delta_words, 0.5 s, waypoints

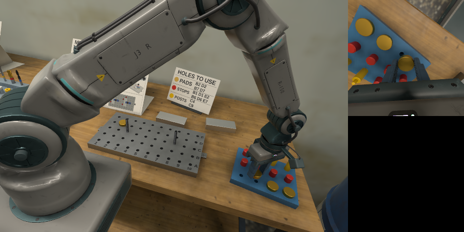R 315 487 401, 1 100 1, -93 1 -36, 35. Base. Camera 552, 5 58 81, 100 -9 0

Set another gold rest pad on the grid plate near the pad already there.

R left 186 up 46 away 63 cw 2 close 11 B500500500
